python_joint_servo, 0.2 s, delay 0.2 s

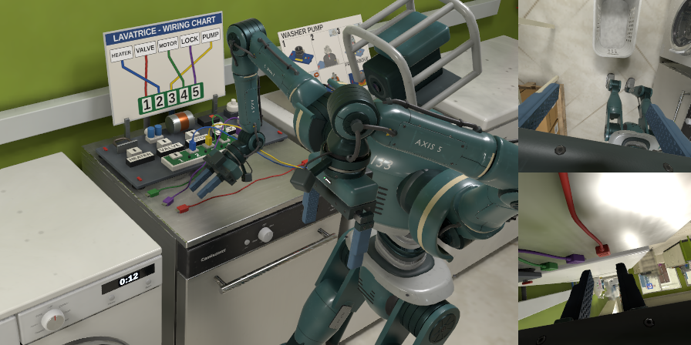R joints 150 63 118 121 -83 -64 -9, 265 -472 50, 84 13 -53, -15 99 0, 30. L joints -23 141 47 79 135 -107 27, 418 294 477, 0 0 -100, 0 -100 0, 110. Torso joints 433. Base. Camera 950 920 1081, -45 -72 -53, -87 49 8
right.servo_j([2.611, 1.106, 2.059, 2.109, -1.441, -1.111, -0.149])
right.gripper.move(0.030)
left.servo_j([-0.396, 2.465, 0.815, 1.380, 2.357, -1.863, 0.477])
left.gripper.move(0.110)
torso.move(0.433)
base.move(0.000, 0.000, 0.000)

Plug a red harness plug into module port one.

right.servo_j([2.612, 1.136, 2.065, 2.091, -1.453, -1.127, -0.155])
